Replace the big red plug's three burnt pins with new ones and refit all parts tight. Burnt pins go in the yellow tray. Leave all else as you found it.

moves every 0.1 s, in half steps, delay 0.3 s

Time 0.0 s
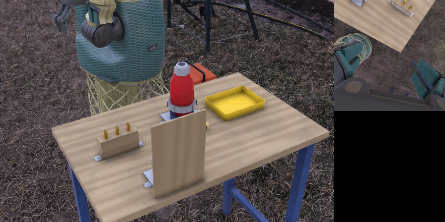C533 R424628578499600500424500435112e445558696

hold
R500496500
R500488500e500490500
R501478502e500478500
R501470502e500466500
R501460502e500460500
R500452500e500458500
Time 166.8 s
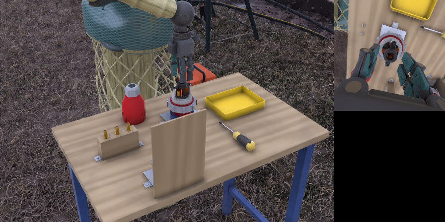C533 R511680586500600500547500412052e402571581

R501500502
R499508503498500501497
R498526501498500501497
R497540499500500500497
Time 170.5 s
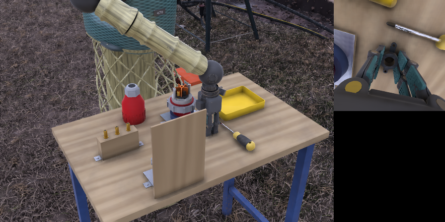C533 R534724562500600500547500412031e436597568

hold
R500498500
R500478500
R500454500e480478505
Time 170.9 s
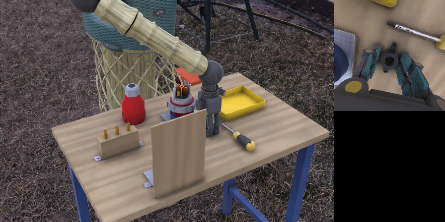C533 R534724562500600500548500412046e436597568

R501428502e475468507
R500410504500496500500e473456512
R492400512500484500500e463450515
R482400523500470500470e450454516
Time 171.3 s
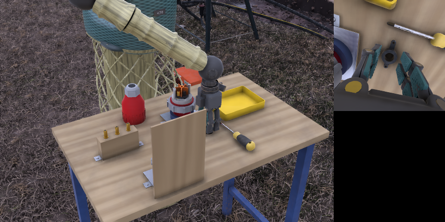C533 R534715562500600500547500412046e432593569

R469396538500450500500e438456517
R457402550500432500500e429462519
R450430560500418500500e428478515
R445464567501410502500e433498508
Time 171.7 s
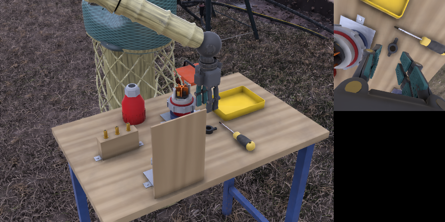C533 R530693567500600499566499425025e421582573

R443490568501406502500e438510504
R443502568501406502500e443514504
R443504568501408502500e447518504
R449504563500416500500e450516505
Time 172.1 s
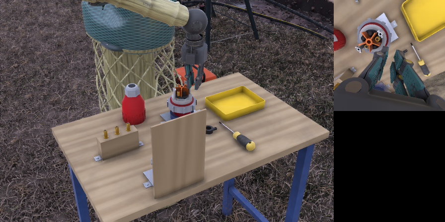C533 R518683581501600499598499481016e406580576

R462504546500438500500e464512503
R476504529501460502500e478510501
R491502513503480501500e489506500
hold
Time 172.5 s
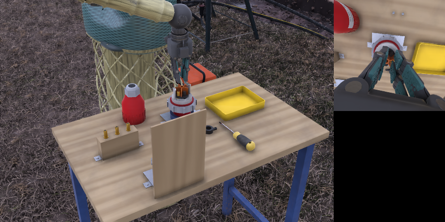C533 R508684592501600499593500536016e397583576

hold
R498516501
R498532501
R500534500
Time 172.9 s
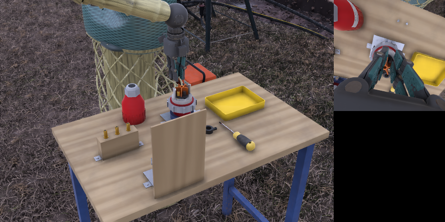C533 R506684595501600500588499548016e394584577

R502522499
R501510502
hold
hold
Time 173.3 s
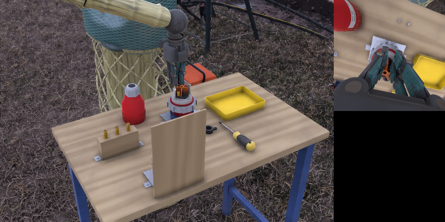C533 R506690595500600500588500548016e396586576

R500500500500500500484
hold
hold
hold
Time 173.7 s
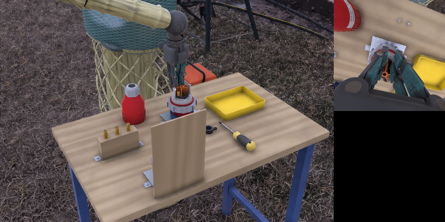C533 R506691595500600500588500548016e396586575

hold
hold
R501490502
R501478502
R500460500e491488509
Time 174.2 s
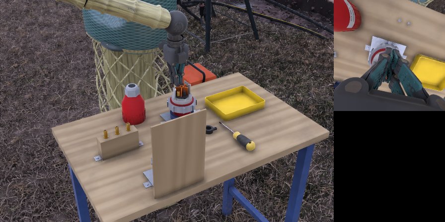C533 R506691595500600500588500548001e396586575

R501446497e487484510
R504450485e489486509
R507466466e496492506
R516482433e502502499
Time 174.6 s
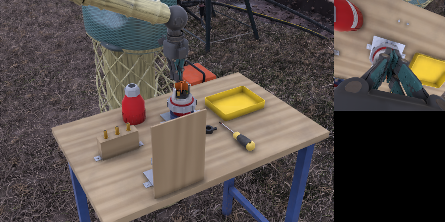C533 R506683595501600500588499548001e394583577

R521494405e510510493
R523506386e517518488
R524514384e525520487
R519528406e525522487
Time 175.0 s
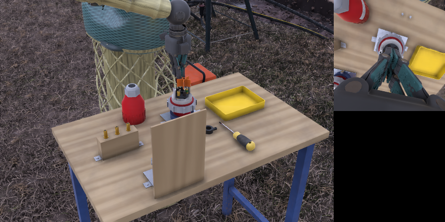C533 R508678584500600501588499548001e393582578

R514544434e522524486
R508570464e521532484
R504596485e525540482
R502616495e524550480
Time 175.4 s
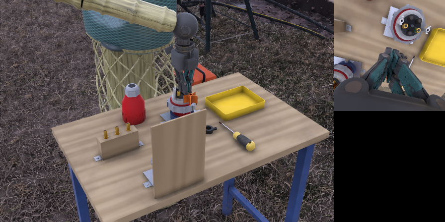C533 R512683562500600501588499548001e397587575

R500618500e527552481
R499600503e524544485
R500576504e519534489
R502548504e512522492
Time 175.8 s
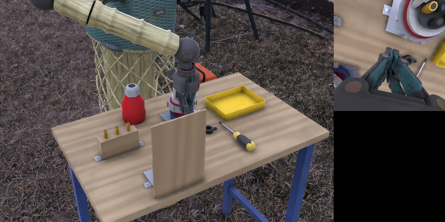C533 R513704558500600501588500548001e403595571

R501528502e505516496
R501510502
R499504503
hold
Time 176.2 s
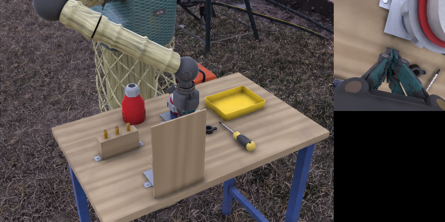C533 R513718558500600500588500548001e407603568

hold
R500500500
hold
hold
R501500502
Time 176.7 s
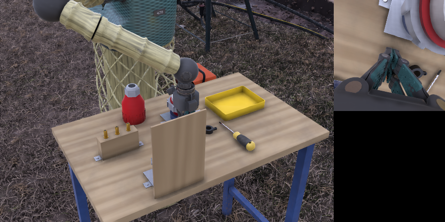C533 R513719558501600500588499548001e407604568

R501500502500500500510
R501500502500500500508
hold
hold
hold
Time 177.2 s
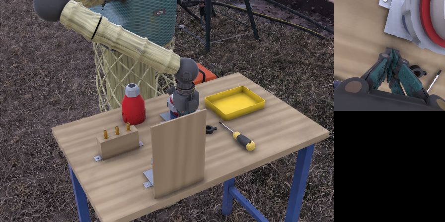C533 R513719558500600500588500548016e407604568

R501484502
R501464502
R501430502500502500500e483468510
R499398503500504500540e476458515
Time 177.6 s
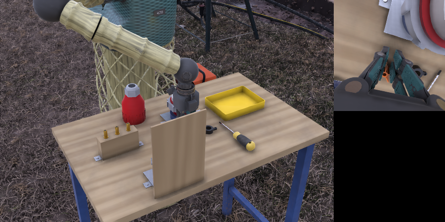C533 R513719558500600500588500548014e407604568

R500386509500512500540e473450519
R499392518501526502540e478450519
R500412529501546502535e484452518
R499434542501566502500e490454518
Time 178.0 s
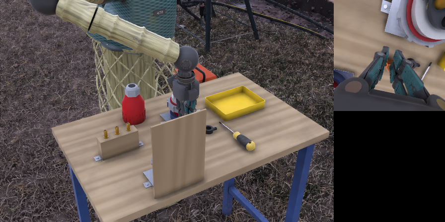C533 R513702559501600500589499545024e402594571

R499460551501580502500e496460515
R499482555501586502500e503466512
R497496556503590501500e505470511
R497502556503590501500e507470510
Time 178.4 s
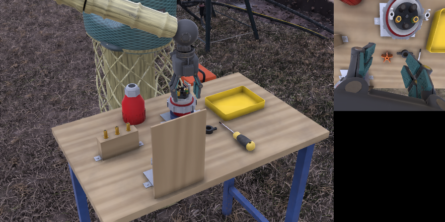C533 R512686564500600500599500515070e399586574

R496504554501588502500e513472509
R497502552501586502500e511472510
R499502542502570499500e509478509
R498502529500546500500e507484506
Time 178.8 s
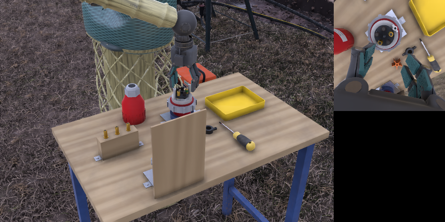C533 R512683577500600500587500450070e400579577

R498500516500524500500
hold
hold
R498520501501500502496
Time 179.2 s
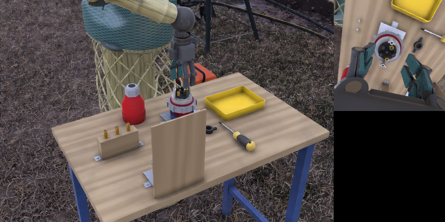C533 R511684586500600499551499414070e402574579

R497540499
R499552498
R500556500e515528484
R498544501
